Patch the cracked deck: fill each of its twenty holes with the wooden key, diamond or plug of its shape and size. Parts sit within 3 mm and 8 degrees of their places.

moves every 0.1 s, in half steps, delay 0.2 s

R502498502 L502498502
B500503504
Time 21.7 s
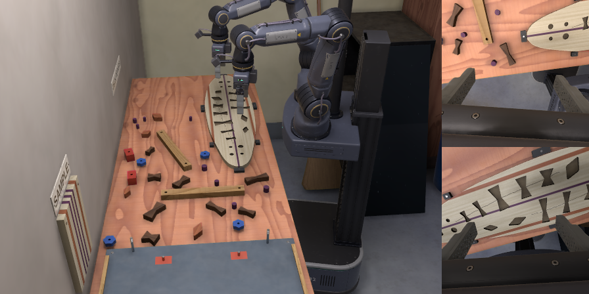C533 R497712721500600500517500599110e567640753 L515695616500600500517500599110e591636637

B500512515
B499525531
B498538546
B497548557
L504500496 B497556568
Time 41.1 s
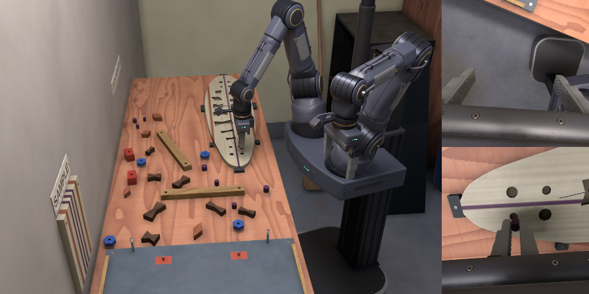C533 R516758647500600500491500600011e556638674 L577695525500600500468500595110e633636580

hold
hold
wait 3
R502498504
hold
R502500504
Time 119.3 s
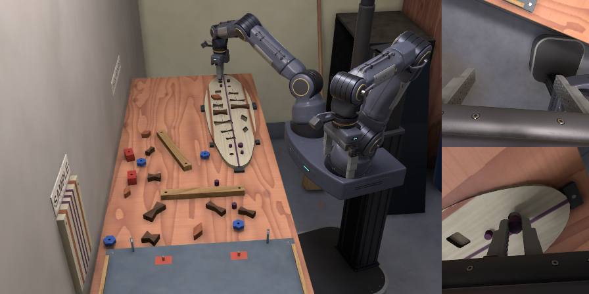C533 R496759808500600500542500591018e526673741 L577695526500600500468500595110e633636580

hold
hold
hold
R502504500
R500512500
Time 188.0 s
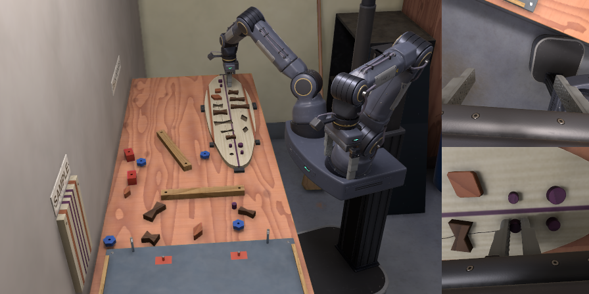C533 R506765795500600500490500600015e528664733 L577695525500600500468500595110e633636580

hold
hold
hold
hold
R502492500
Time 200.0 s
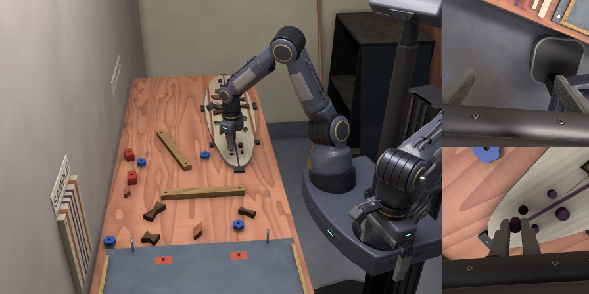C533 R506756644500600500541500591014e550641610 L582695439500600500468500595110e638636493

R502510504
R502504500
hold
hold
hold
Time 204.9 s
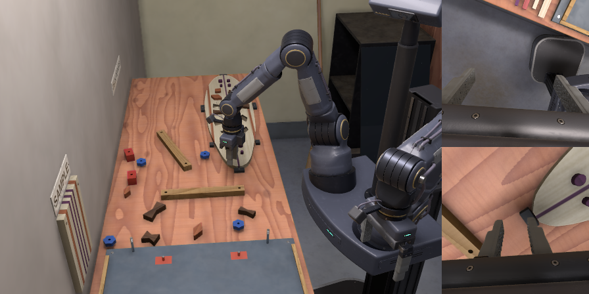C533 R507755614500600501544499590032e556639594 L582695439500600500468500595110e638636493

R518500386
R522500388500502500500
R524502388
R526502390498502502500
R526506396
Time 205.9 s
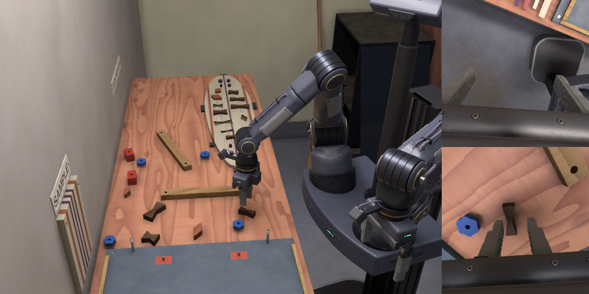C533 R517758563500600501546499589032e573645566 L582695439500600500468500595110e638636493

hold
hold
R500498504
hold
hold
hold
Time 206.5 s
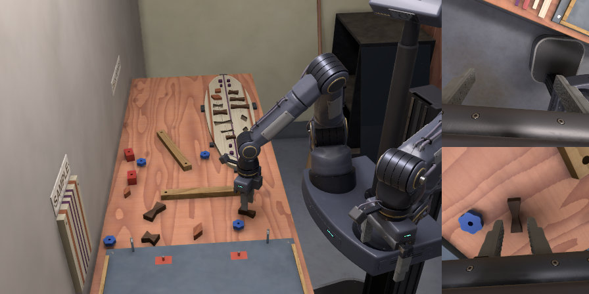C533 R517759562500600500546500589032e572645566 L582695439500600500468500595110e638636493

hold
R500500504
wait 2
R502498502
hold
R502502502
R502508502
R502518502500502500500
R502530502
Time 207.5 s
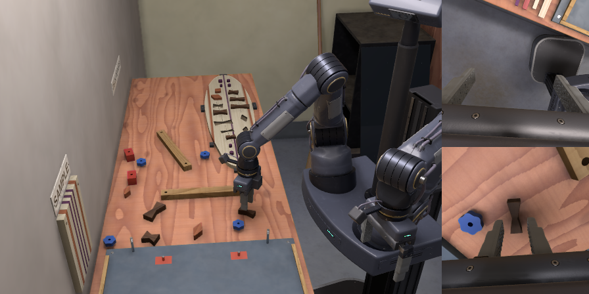C533 R517760562500600500546500589032e572645566 L582695439500600500468500595110e638636493

R502532502
R502524502
R502510502
hold
hold
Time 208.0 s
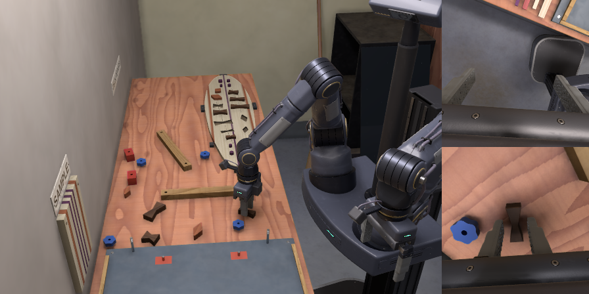C533 R517766562500600500547500588032e568648563 L582695439500600500468500595110e638636493

R500500502500500500468
hold
hold
R502498502
hold
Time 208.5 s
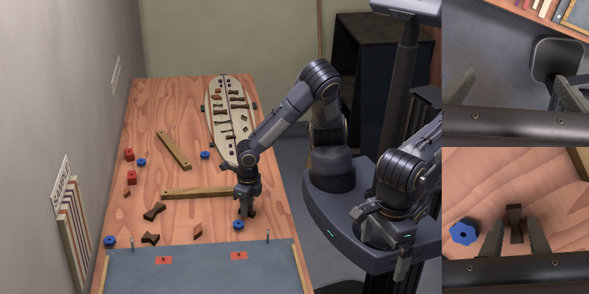C533 R517767562500600500547500588032e567648563 L582695439500600500468500595110e638636493

hold
hold
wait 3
R502494502
R502486504
R498470514
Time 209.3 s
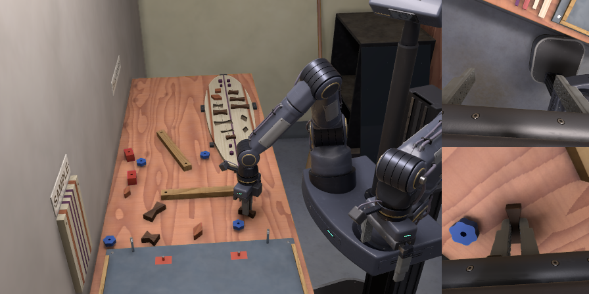C533 R517766562500600500547500588011e568648563 L582695439500600500468500595110e638636493

R496456526500496500500
R489448550500492500500
R485452574500488500500
R479464596500484500500e485474562
R476476610500480500500e475478564
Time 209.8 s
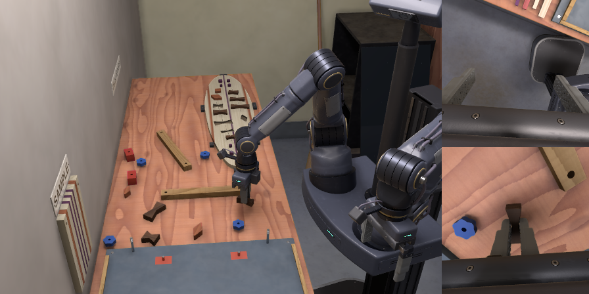C533 R515756571500600500542500591011e570642573 L582695439500600500468500595110e638636493

R478486614502480500500
R480492614502482500500
R480496612502482500500
R480498616500480500500
R484500614500480500500
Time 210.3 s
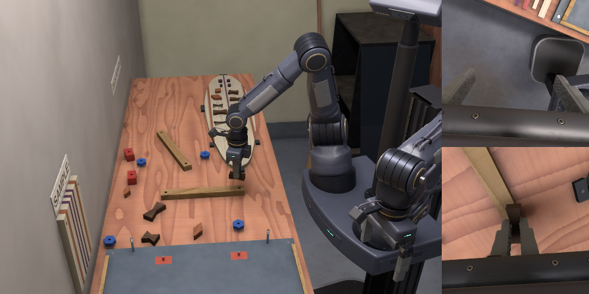C533 R509752596500600500528500596011e565638587 L582695439500600500468500595110e638636493

R486500614500480500500
R486500614502480502500
R488500614502480502500e475508552
R490498616502480500500
R492498614500482500500
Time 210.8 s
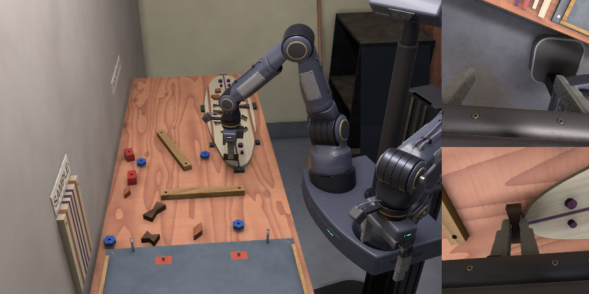C533 R505753629500600500508500600011e556638608 L582695439500600500468500595110e638636493

R494498614500482500500
R494500616500480502500
R496500618502480500500
R498500614502480500500
R500502614500480500500e465532543
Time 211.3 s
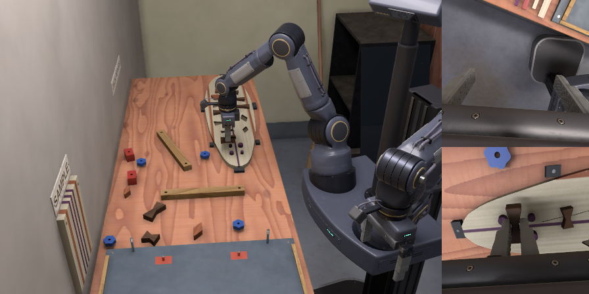C533 R502753658500600500491500600011e549642621 L582695439500600500468500595110e638636493

R502506614500480502500e463536545
R504514600500484502500
R505518586502486500500
R503522560502490500500
R501524536502494502500
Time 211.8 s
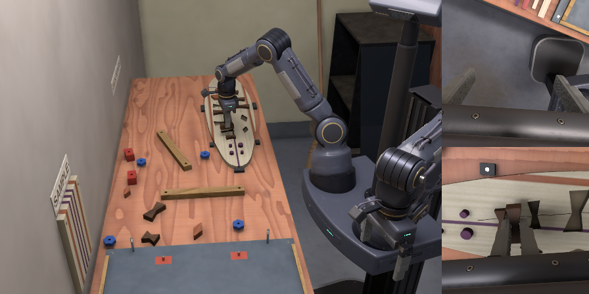C533 R503755685500600500475500597011e540651633 L582695439500600500468500595110e638636493

R502518516
R504510504500498500500
R502504498
R502500498500500500500
hold
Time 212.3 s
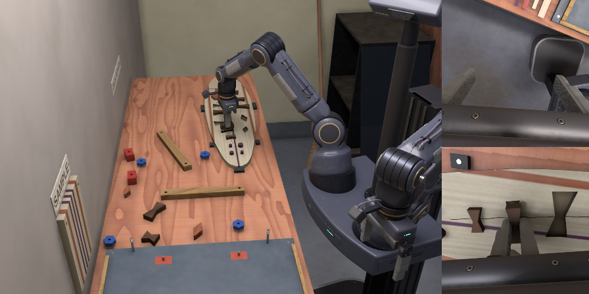C533 R503759690500600500472500596011e537655636 L582695439500600500468500595110e638636493

R502498500
hold
hold
R502498498
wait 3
R504506498
R504512498500502500500
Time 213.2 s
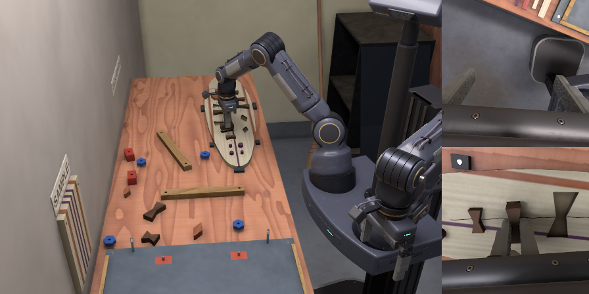C533 R502759690499600500472500596011e537655636 L582695439500600500468500595110e638636493

R502516498
R502514500
R502514500
R502514500
hold
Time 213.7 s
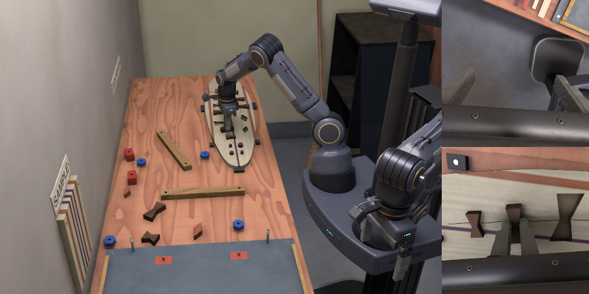C533 R503763690500600500473500596011e536656637 L582695439500600500468500595110e638636493

R502504498
hold
hold
R502508498
R502516498
R502518498
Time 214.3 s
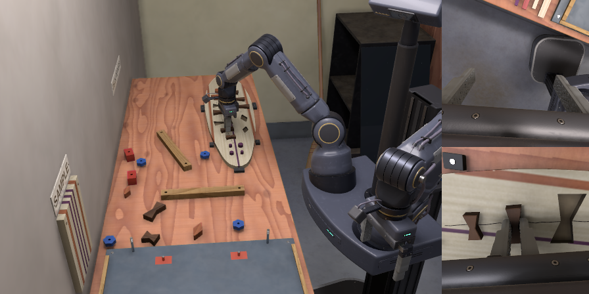C533 R503764690499600501473499596011e535657637 L582695439500600500468500595110e638636493

R502520498
R502522498
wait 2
R502510498
R502502498498500500510
R502500498498500500508
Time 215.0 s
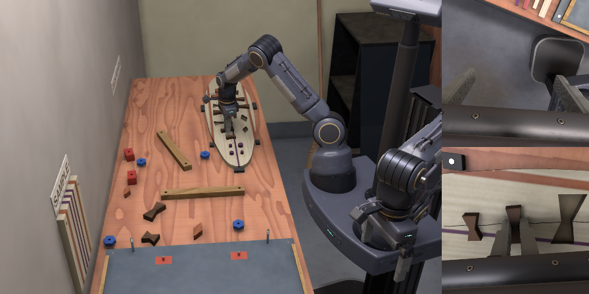C533 R503765690499600501473499596011e535657637 L583695439500600500468500595110e638636493

hold
R502500498500500500500
R502498500
hold
hold
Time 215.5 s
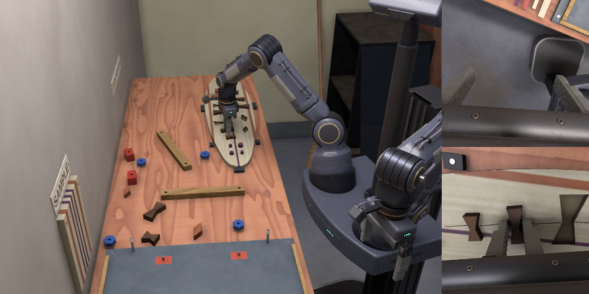C533 R503765689500600500473500596019e535657637 L582695439500600500468500595110e638636493

hold
R502494500
R500488498
R494476492
R484466482500502502540
R469464464498504504540
R451468443498508506540
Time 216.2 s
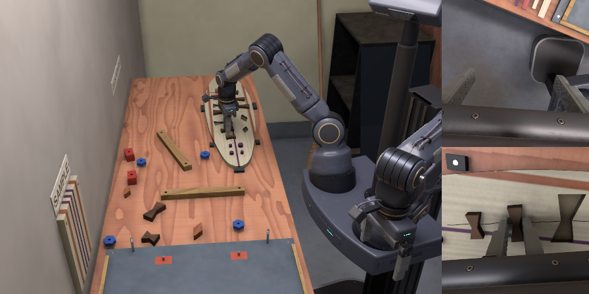C533 R502762688499600500473500596019e537655636 L582695439500600500468500595110e638636493

R435476427498510508540e493488456
R427484419498510508528e487494454
R423492413498510508500
R425496417498510508500
R425498417498512510500
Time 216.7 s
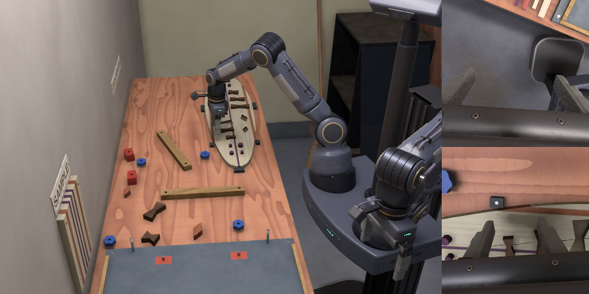C533 R486755672494600499481500598065e535652626 L582695439500600500468500595110e638636493

R423498413500512510500
R423498413500512510500
R423498415498510510500
R423498417498510510500e473522450
R423498417500510508500
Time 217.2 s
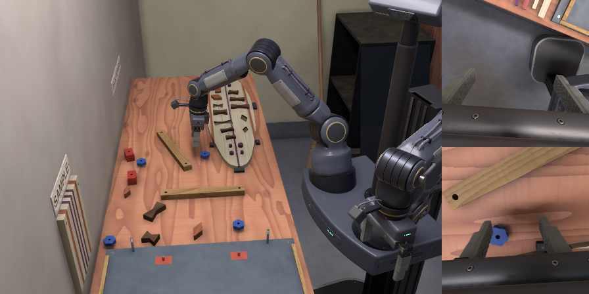C533 R467755650486599499491499600065e530655615 L582695439500600500468500595110e638636494

R423498415500510508500
R425498417500510510500
R425498419500512510500
R423498417500512510500
R423498419500510510500
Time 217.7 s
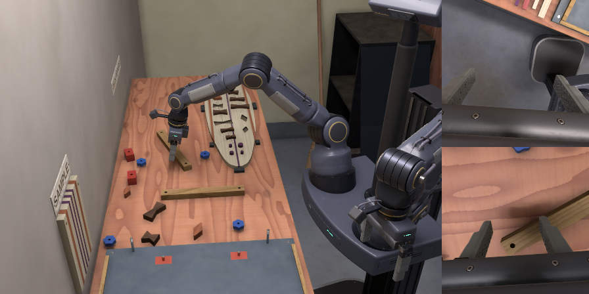C533 R447755628478598500500500600065e523662601 L582695439500600500468500595110e639636494

R425498417500510510500
R425500417500510510500e471560452
R425502417500510510500
R429504425500510508500
R437506433500510508500
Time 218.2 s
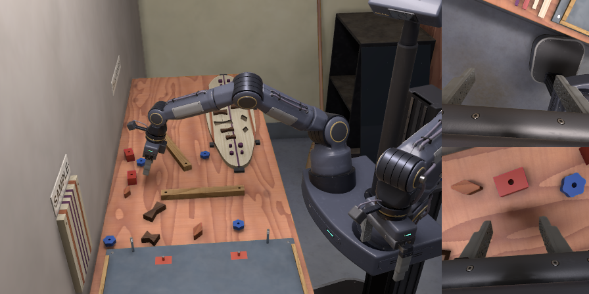C533 R429755608472596503509500600065e518673592 L582695439500600500468500595110e639636494

R453510451500506506500
R469512466500504506500
R484510484
R496506494
R500502502
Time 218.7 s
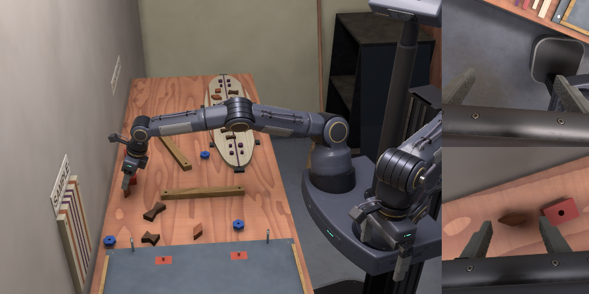C533 R414758592466594506516500599065e511690587 L582695439500600500468500595110e639636494

hold
hold
hold
hold
hold
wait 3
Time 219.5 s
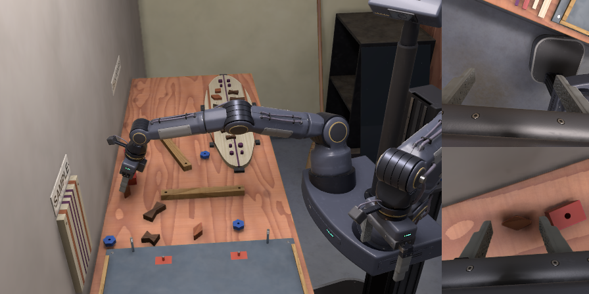C533 R413758592466594505516500599065e511690587 L582695439500600500468500595110e639636494

R502504502
R502512502500502500500
R504526504
R502534504500502500500
R502528502
R502516500
hold
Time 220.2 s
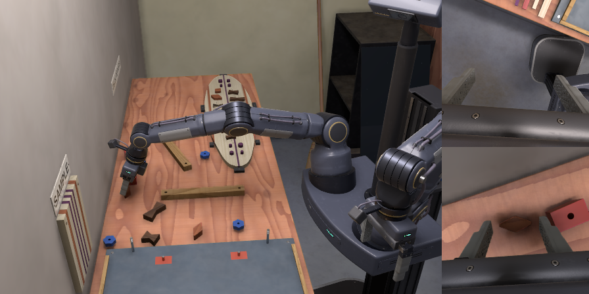C533 R413764592466594506518500598065e510693586 L582695439500600500468500595110e639636494

hold
hold
R502500502500500500471
hold
hold
hold
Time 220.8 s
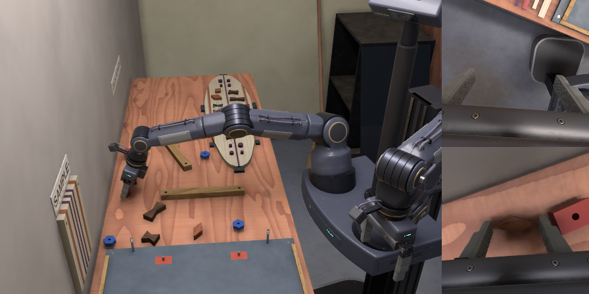C533 R413766592466594506518500598065e510693586 L582695439500600500468500595110e639636494

hold
hold
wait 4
R502492500
R504484502
R512466510
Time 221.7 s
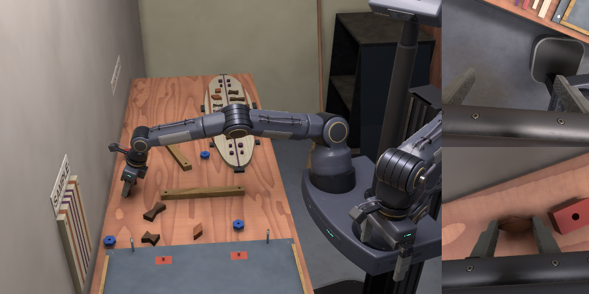C533 R413766592466594506518500598047e510693586 L582695439500600500468500595110e639636494

R522452520
R541444539
R561452555e540414499
R577464569e546410505
R585478577
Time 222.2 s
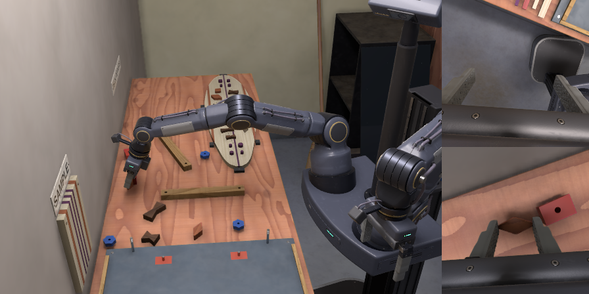C533 R419756598466594506518500598047e516678586 L582695439500600500468500595110e639636494

R589490581
R591494583502498500500
R591498581
R589498579
R589500579500500498500
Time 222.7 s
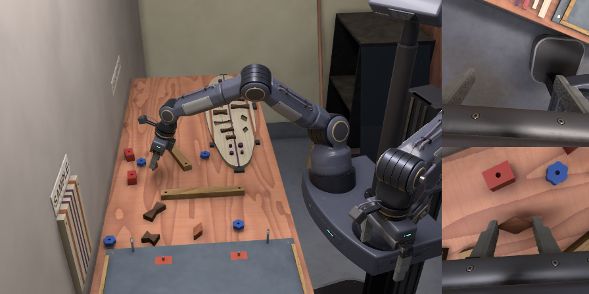C533 R441752618465594506517500599047e528658595 L582695439500600500468500595110e638636494

R589500581e541460553
R589500583e543464555
R589498583500500500500e545466559
R589498581
R589500579
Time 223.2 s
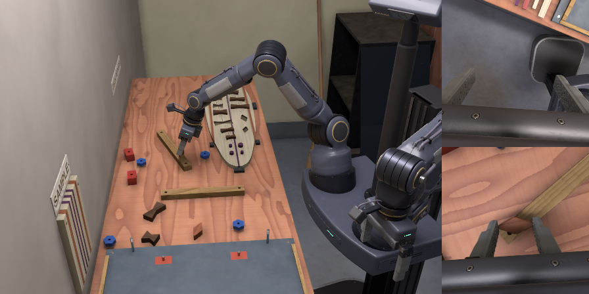C533 R463752638466594506516500599047e540647610 L582695439500600500468500595110e638636494

R589500581
R589500581500498500500
R589498579
R589500581
R587500579
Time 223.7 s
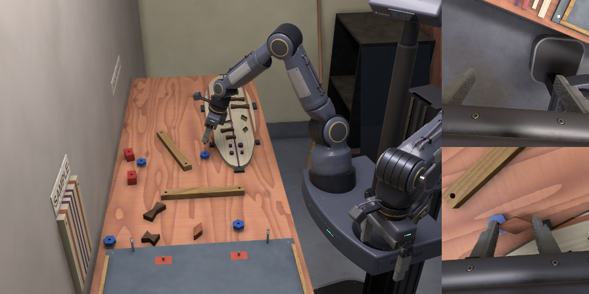C533 R486752659465594505515500599047e553641626 L582695439500600500468500595110e638636493

R587500579
R589502579500500500500
R587506577
R581512573
R569516563e484512520
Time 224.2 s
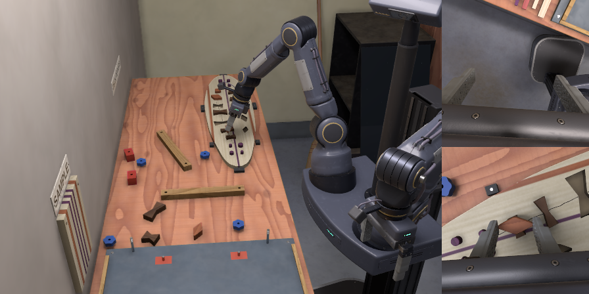C533 R508752680465594505515500599047e563640636 L582695439500600500468500595110e638636493

R549522545500498500500e476516518
R530524526
R514520512
R504512504
hold
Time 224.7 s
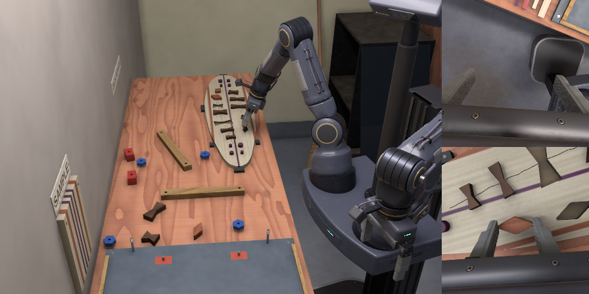C533 R521757692465594504514501599047e559644641 L582695439500600500468500595110e638636493

hold
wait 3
R502500498
hold
hold
hold
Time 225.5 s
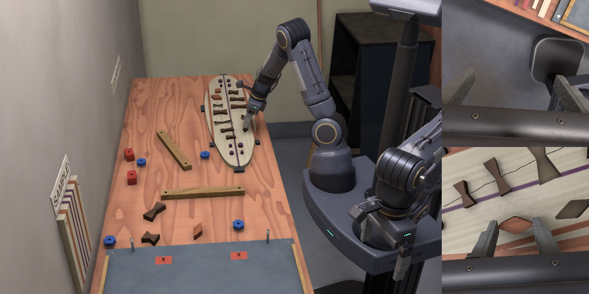C533 R521759692465594505514500599047e558644641 L582695439500600500468500595110e638636493

R500506498
R502512498500502498500
R502516500
R500514500
R500514500
R500512500
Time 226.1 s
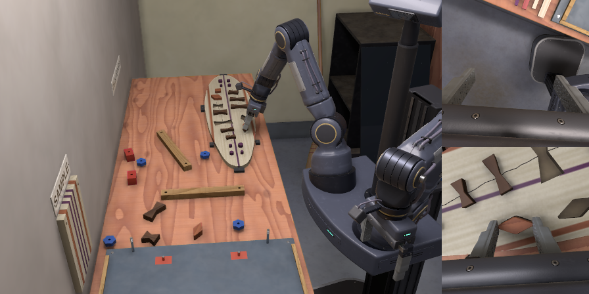C533 R521761692466594505515500599047e556646642 L582695439500600500468500595110e638636493

R500510500
hold
hold
R498514500
R498522500
R498526500
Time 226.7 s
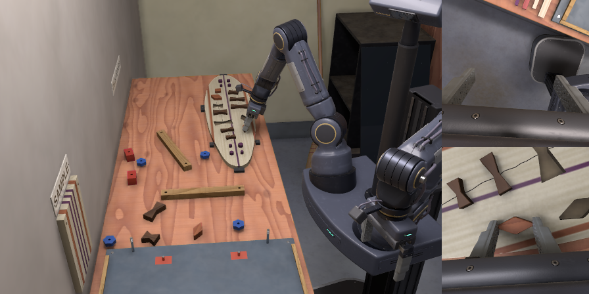C533 R521762692465594505515500599047e555646643 L583695439500600500468500595110e638636493

R496530500
R496530500
R496532498
hold
hold
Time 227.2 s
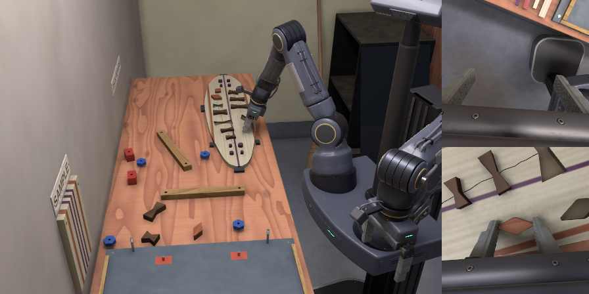C533 R521764692464593506515500599047e554648644 L583695438500600500468500595110e638636493

R500514498
R502502498500498498510
R502500498500498498508
hold
R502500498
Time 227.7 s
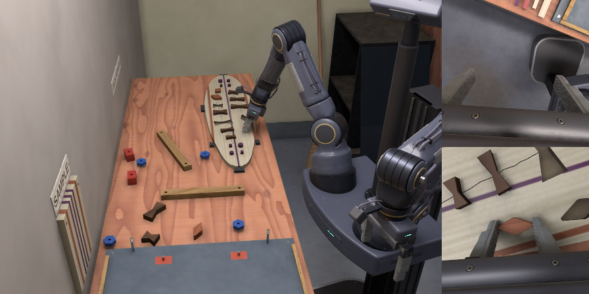C533 R521764692465593505515500599047e555647644 L582695439500600500468500595110e638636494

hold
hold
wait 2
R502494500
R500488498
R494474490500498500500
